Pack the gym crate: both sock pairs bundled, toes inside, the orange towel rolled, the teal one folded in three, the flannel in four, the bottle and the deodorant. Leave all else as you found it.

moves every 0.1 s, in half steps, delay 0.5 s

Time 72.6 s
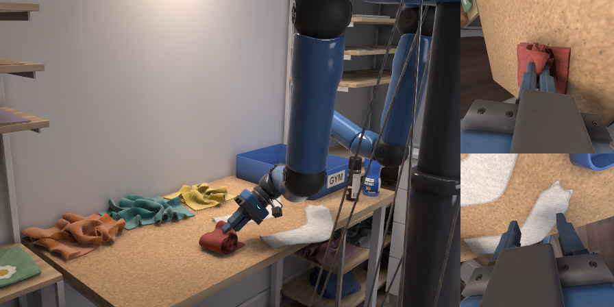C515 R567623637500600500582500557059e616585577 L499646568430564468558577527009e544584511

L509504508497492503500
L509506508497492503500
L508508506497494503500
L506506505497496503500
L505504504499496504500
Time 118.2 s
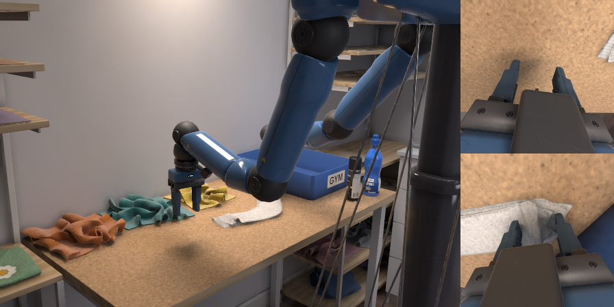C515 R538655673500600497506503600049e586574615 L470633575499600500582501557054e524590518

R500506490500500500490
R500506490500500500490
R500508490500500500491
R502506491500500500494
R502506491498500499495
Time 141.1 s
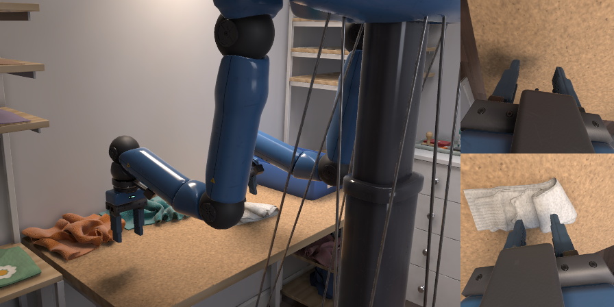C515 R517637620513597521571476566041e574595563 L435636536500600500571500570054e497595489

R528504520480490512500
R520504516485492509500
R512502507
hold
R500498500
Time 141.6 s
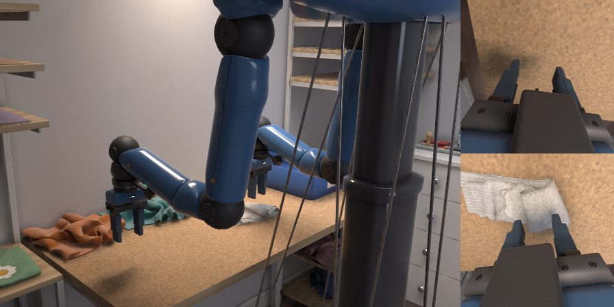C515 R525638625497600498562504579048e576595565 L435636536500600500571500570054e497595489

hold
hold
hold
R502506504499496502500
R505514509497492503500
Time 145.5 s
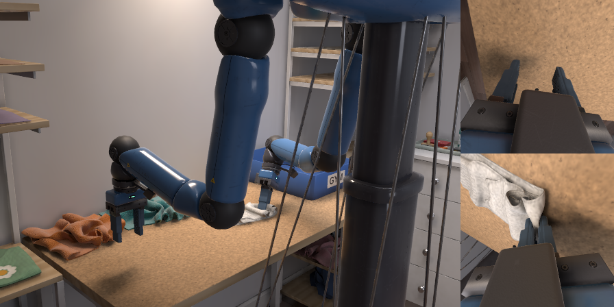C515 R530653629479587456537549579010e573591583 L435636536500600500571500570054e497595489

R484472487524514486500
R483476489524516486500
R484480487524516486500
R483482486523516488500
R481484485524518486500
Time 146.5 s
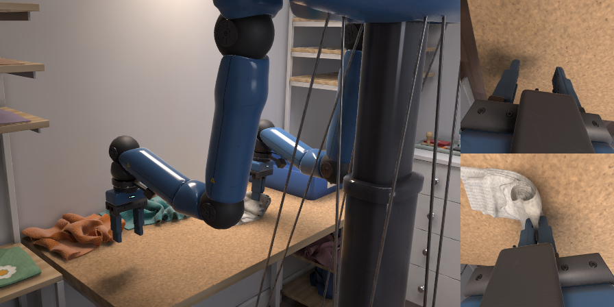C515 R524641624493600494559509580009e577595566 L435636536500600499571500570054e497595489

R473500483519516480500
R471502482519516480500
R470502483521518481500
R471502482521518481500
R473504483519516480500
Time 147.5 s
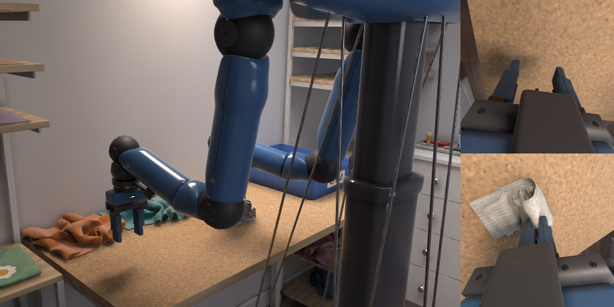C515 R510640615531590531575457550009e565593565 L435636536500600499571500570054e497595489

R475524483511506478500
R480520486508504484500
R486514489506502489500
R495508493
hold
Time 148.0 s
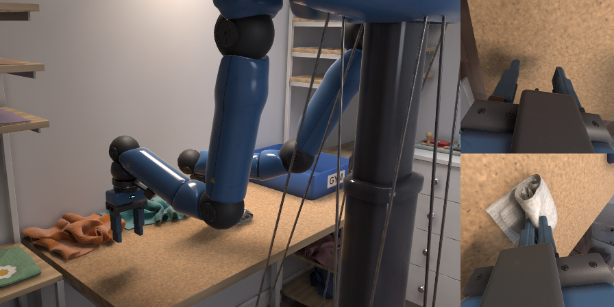C515 R502644611555575537567434533009e545586567 L435636536500600499571500570054e497595489

hold
hold
hold
hold
hold
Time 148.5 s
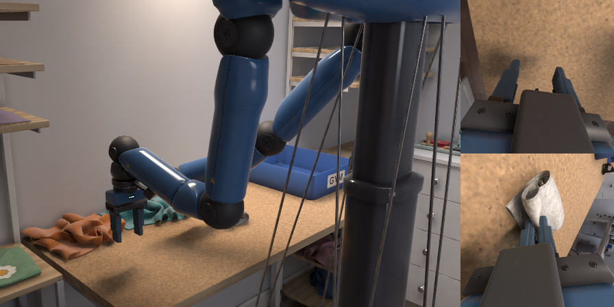C515 R497649607566564540558423526009e528575568 L435636536500600499571500570054e497595489

hold
R500498500498500499510
R498496499
R497496497
R497496497501500498512
R497496497
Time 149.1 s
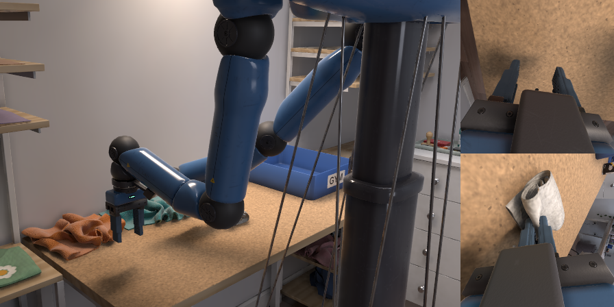C515 R497649607566564540559423526009e529576568 L435636536500600499571500570054e497595489

R498496499
R500496500
R500498500
hold
hold
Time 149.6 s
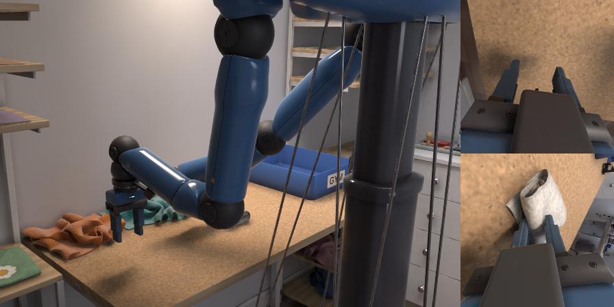C515 R497648607566564540558423527029e528575568 L435636536500600499571500570054e497595489

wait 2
R493494496499496507500
R485488493500492513503
R482482490499488520500
R482476490498486524513
R491476495494488526500
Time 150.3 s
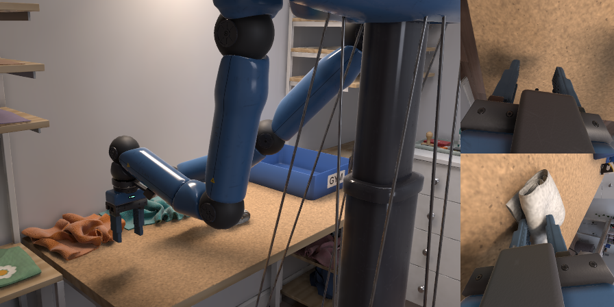C515 R496648607566563540558423527029e527575568 L435636536500600499571500570054e497595489

R497476500489492527509
R505476504486494527500
R509478505486494527510
R512484504486494527500
R511490506484494526509
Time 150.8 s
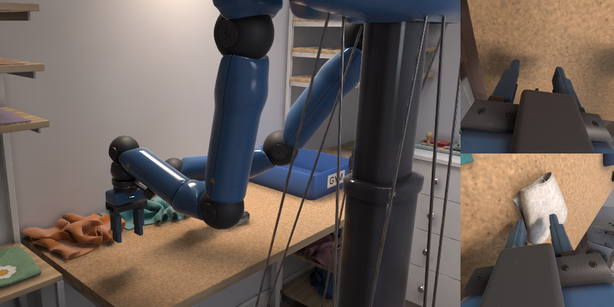C515 R493644605553572544566432533042e538582565 L435636536500600500571500570054e497595489

R512496507480494522500
R515500507476496517510
R518504510475496515500
R521506515473494517510
R525506517473494517500
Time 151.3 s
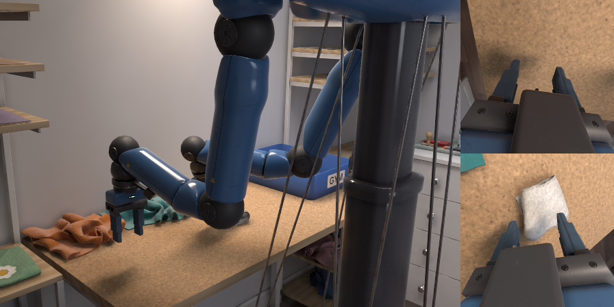C515 R494638606529588537578456545061e554590564 L435636536500600500571500570054e497595489

R526508516476496517504
R520506514481496513500
R515506510485498509500
R508504506
hold
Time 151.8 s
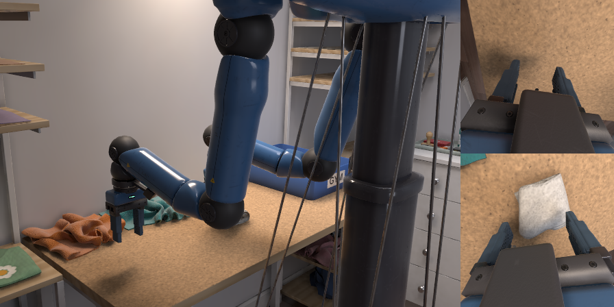C515 R498638608510598516581482556090e564593566 L435636536500600500571500570054e497595489

R500500500500500500500
hold
hold
R496504502
R492508504
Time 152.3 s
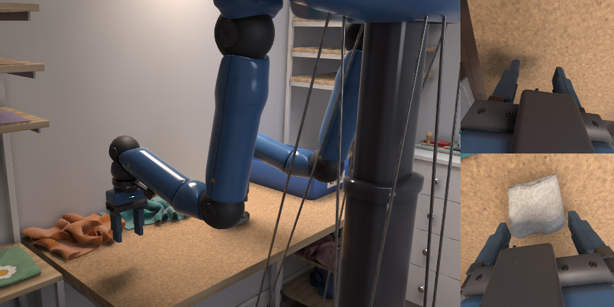C515 R503640612500600500580500559094e569594567 L436636536500600500571500570054e497595489

R489514504500502500500
R487520503498504499500
R489522501498504499500
R493522502
R499522502502502501500
R502524501
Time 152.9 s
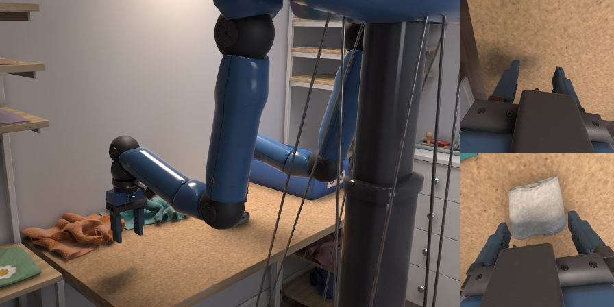C515 R502641612500600500580500559094e568593567 L435636536500600499571500570054e497595489

R506522505
R509520508
R508520506
R505520504
R503518500
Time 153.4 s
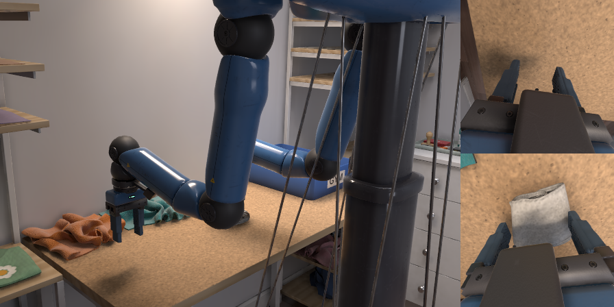C515 R500647613500600500582500557094e566593568 L435636536500600499571500570054e497595489

R501514498
R500512497
hold
hold
hold
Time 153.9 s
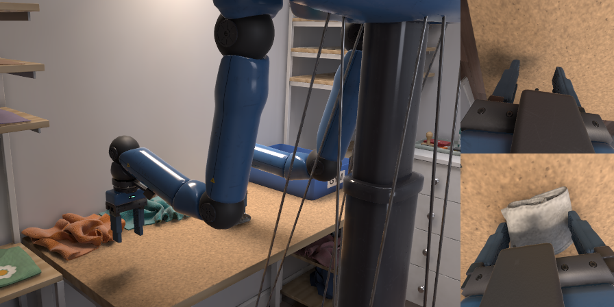C515 R502653614500600500582500557094e567593568 L435636536500600500571500570054e497595489

hold
R500506497497500500497
hold
hold
hold
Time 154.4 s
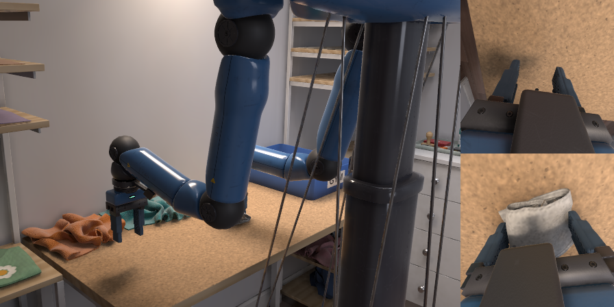C515 R502654614501600501582499557094e567593568 L436636536500600500571500570054e497595489

R498504499497500503497
hold
R497504497499500504497
hold
R498506499499500502497
R500506497
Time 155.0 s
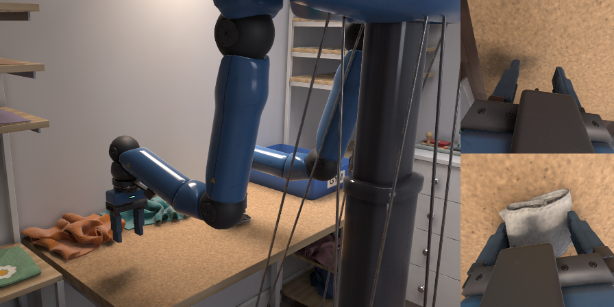C515 R502655614502600500582498557092e566593568 L436636536500600500571500570054e497595489

R498504496499500502497
hold
R498506499497500503497
hold
R498504499499500502497
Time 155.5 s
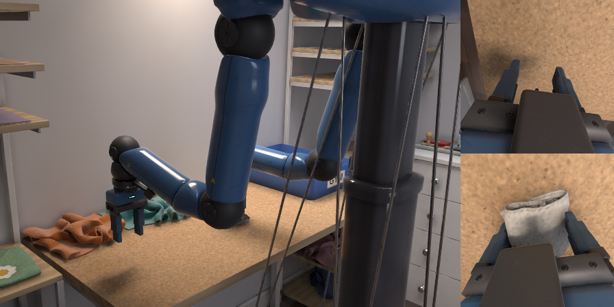C515 R502654614501600501582499557084e567593568 L436636536500600500571500570054e497595489

hold
R497506497497500503497
hold
R498504499499500502497
hold
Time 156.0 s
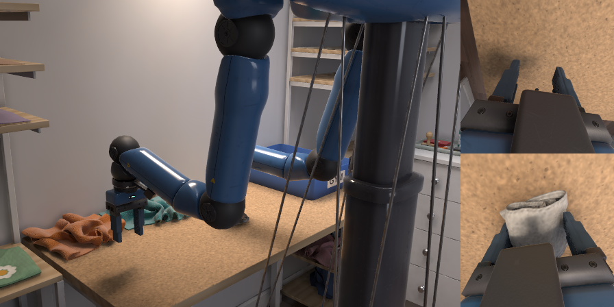C515 R502654614501600500582499557079e567593568 L436636536500600500571500570054e497595489

R497506497499500502497
hold
R497504497499500504497
hold
R498506499499500502497
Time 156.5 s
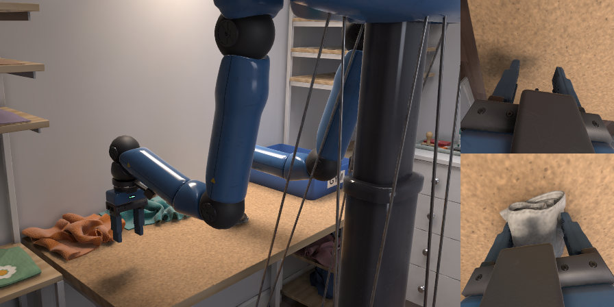C515 R502654614501600500582499557072e567593568 L436636536500600500571500570054e497595489

hold
R500506497499500502497
hold
R497506497499500502497
hold
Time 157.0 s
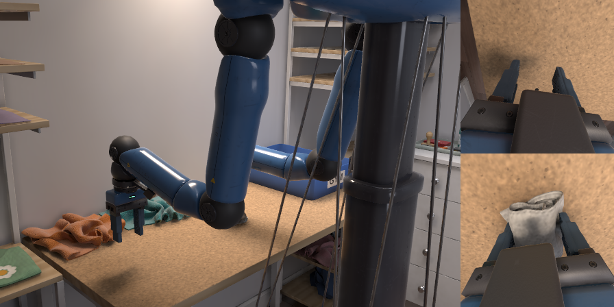C515 R502654614501600500582499557068e567593568 L436636536500600500571500570054e497595489

R498504499497500503497
hold
R498506496499500502497
hold
R498506499499500502497
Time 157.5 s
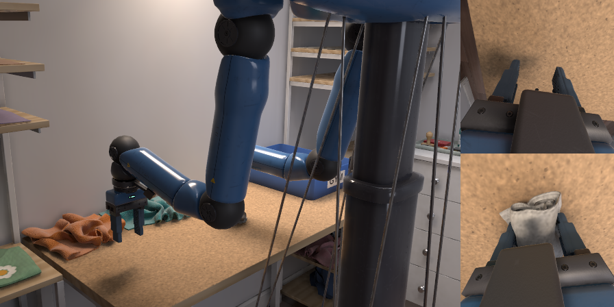C515 R502654614501600501582499557061e567593568 L436636536500600500571500570054e497595489

hold
R498506499499500502497
hold
R497506497499500502497
hold
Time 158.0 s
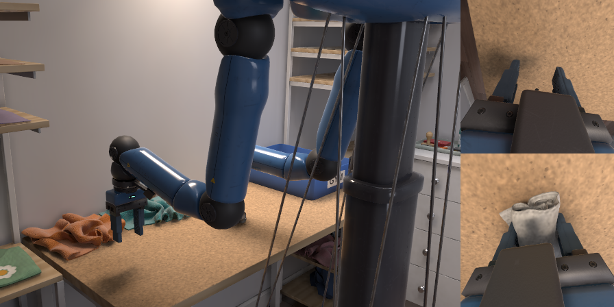C515 R502654614501600500582499557056e567593568 L436636536500600500571500570054e497595489

R497504497499500504497
hold
R500506497499500502497
hold
R498506499499500502497
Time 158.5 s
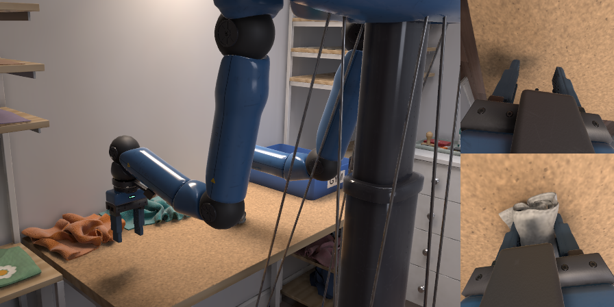C515 R502654614502600500582499557050e566593569 L436636536500600500571500570054e497595489

hold
R498506496499500502497
hold
R497506497499500502497
hold
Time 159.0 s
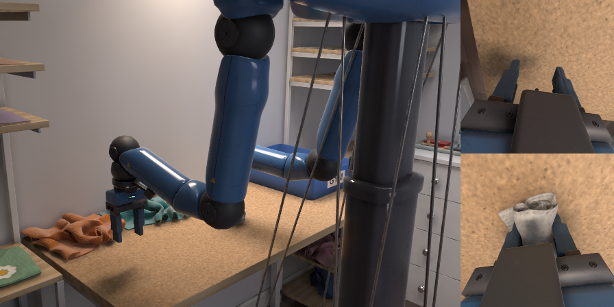C515 R502654614501600500582499557046e567593568 L436636536500600500571500570054e497595489

R498506499499500502497
hold
R497506497499500502497
hold
hold
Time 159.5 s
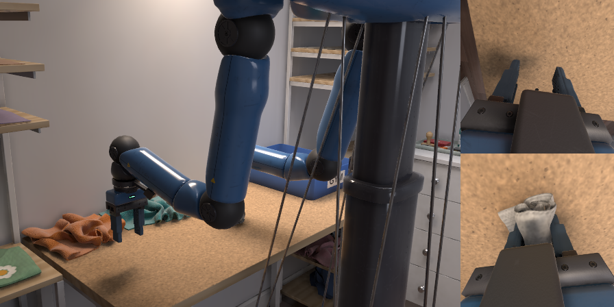C515 R502654614501600500582499557040e567593568 L436636536500600500571500570054e497595489

hold
hold
hold
hold
hold
hold
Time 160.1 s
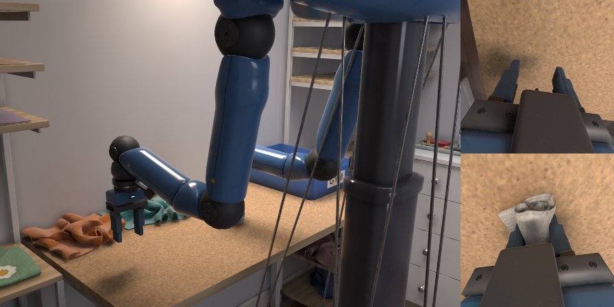C515 R502654614501600500582499557036e567593568 L436636536500600500571500570054e497595489

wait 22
R500502497
R500488497
R498470499499500502497
R500448500
R503434503
R509428508500500500497
R514428514
R519434521500500500497
R524442525
R527458524502500501500
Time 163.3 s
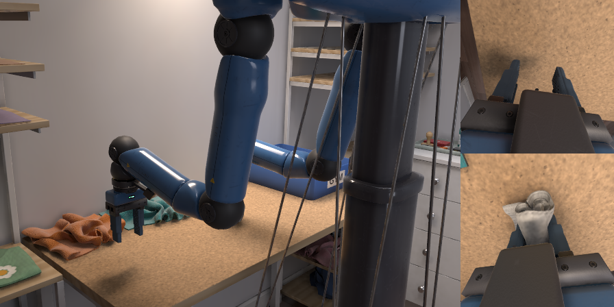C515 R502646614500600500582500557034e567593568 L435636536500600499571500570054e497595489

R517480517
hold
R500500500
R500500500
hold
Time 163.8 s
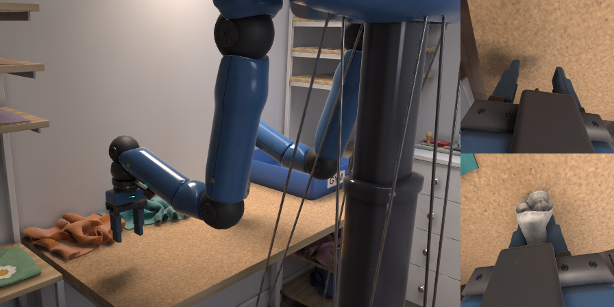C515 R507628619500600500582500557030e566593570 L435636536500600500571500570054e497595489

hold
hold
hold
hold
hold
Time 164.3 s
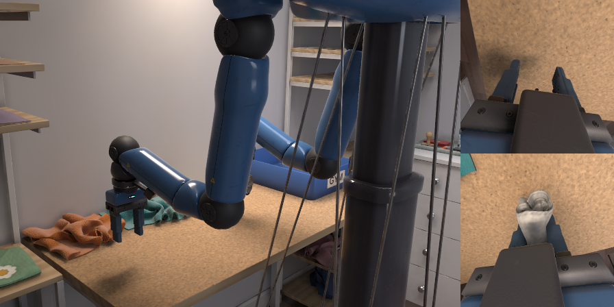C515 R508627621500600501582500557030e567593571 L435636536500600500571500570054e497595489

hold
hold
hold
hold
hold
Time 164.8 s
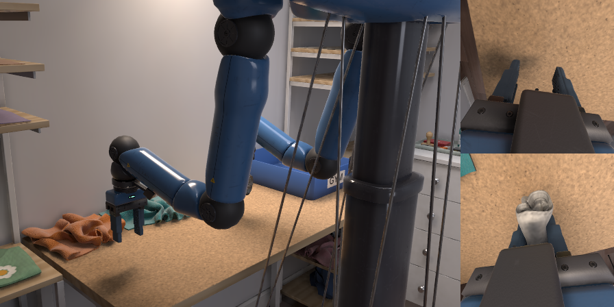C515 R508627621500600501582500557030e567593571 L435636536500600499571500570054e497595489

R514494514502500501500
R531488528504498501500
R550484546507496501500
R563482559509496502500
R568482566510496503500
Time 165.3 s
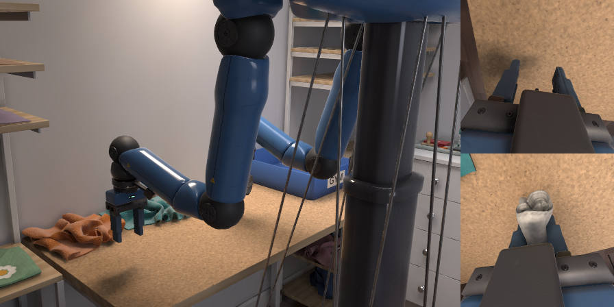C515 R508627621500600501582500557030e567593571 L435636536500600499571500570054e497595489

R569484567510496503500
R568486566512496502500
R568488566510496500500
R569492564
R569494564503498497500
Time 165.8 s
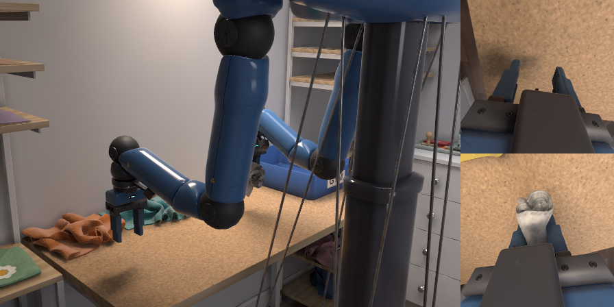C515 R520624632498600506581498559030e570593572 L435636536500600500571500570054e497595489

R569494564501496493500
R571496565501496493500
R571496565499496494500
R570496562498496493500
R570496562498496493500
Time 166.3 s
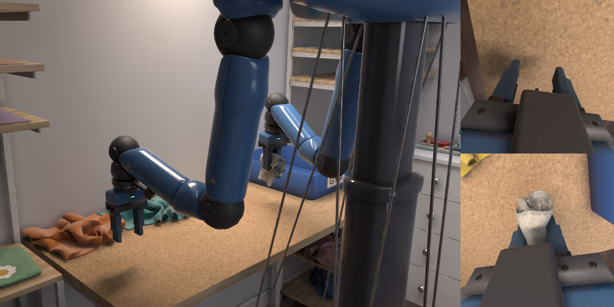C515 R539621650496599513579495561030e574593575 L435636536500600500571500570054e497595489

R569498564498496493500
R571500565499496494500
R572502567498496496500
R574508568495496496500
R574518571495496496500
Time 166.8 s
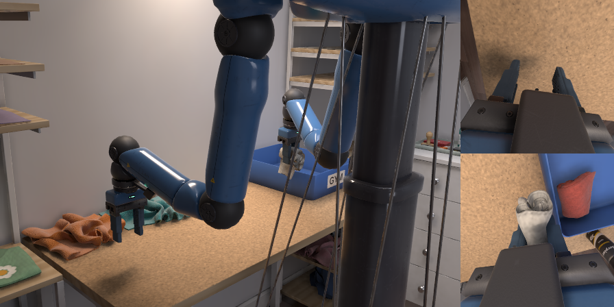C515 R559620668501599512576492564030e576590587 L435636536500600500571500570054e497595489

R569528564497496497500
R557536554497496497500
R541550538497496500500
R524564525497498500500
R511566512499500502500
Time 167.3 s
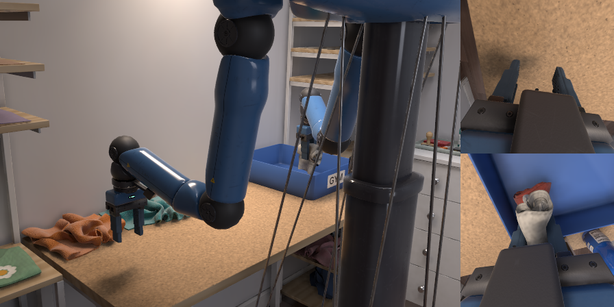C515 R578621686505600508573491568030e580583602 L435636536500600500571500570054e497595489

R503556505499500502500
R500532500
hold
hold
hold
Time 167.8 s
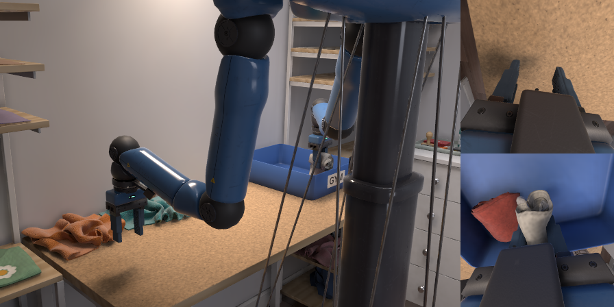C515 R591635698505600504571494570030e586574615 L436636536500600500571500570054e497595489

hold
R500500500
hold
hold
hold
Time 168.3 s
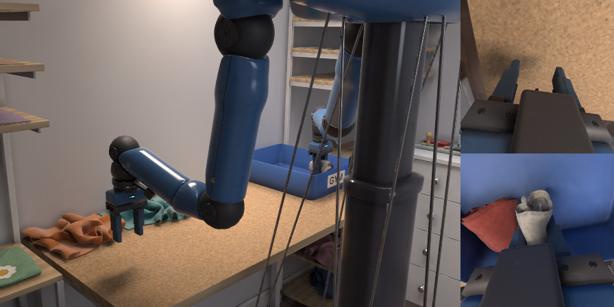C515 R591641698504600504571494570030e586573616 L435636536500600499571500570054e497595489

hold
hold
hold
hold
hold
hold
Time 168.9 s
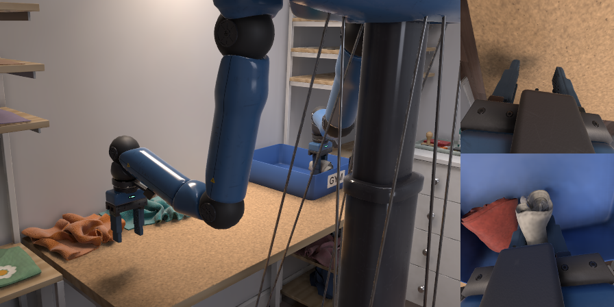C515 R591641698504600504571494570030e586573616 L435636536500600499571500570054e497595489

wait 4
R500502500
R500506500
R501508498
R503510500
R503512500499500502500
R502510501
R501510498
R503510500
R502510501
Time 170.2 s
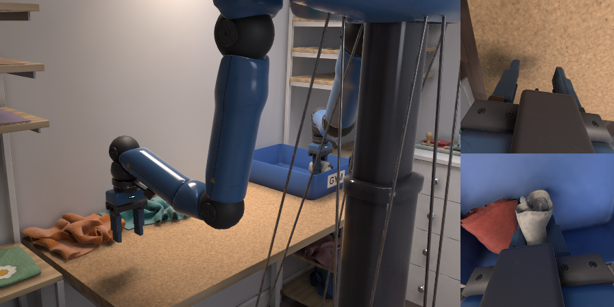C515 R591642698504600504571494570030e586573616 L435636536500600499571500570054e497595489

R502510501
R502510501
R505510504
R505508504
R505508504
